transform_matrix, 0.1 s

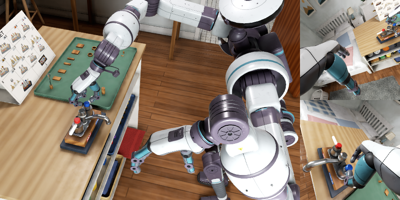R 783 205 968, -1 0 -100, 86 52 -1, 18, tips 25 31 133, 26 83 135, 9 55 87. L 451 679 1228, 1 0 -100, -100 0 -1, 119, tips 21 14 152, 30 -130 154, 6 -130 154. Camera 505 1171 1927, 0 -73 -68, -100 -6 6
right matrix: -0.516 0.857 -0.006 0.783 0.857 0.516 -0.005 0.205 -0.001 -0.007 -1.000 0.968; gripper: 0.018; thumb: 0.025 0.031 0.133; index: 0.026 0.083 0.135; middle: 0.009 0.055 0.087
left matrix: 0.000 -1.000 0.006 0.451 -1.000 0.000 -0.003 0.679 0.003 -0.006 -1.000 1.228; gripper: 0.119; thumb: 0.021 0.014 0.152; index: 0.030 -0.130 0.154; middle: 0.006 -0.130 0.154

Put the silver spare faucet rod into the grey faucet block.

right matrix: -0.516 0.857 -0.006 0.783 0.857 0.516 -0.005 0.205 -0.001 -0.008 -1.000 0.970; gripper: 0.016; thumb: 0.024 0.032 0.133; index: 0.026 0.084 0.135; middle: 0.009 0.054 0.092
left matrix: -0.002 -1.000 0.006 0.451 -1.000 0.002 -0.003 0.679 0.003 -0.006 -1.000 1.228
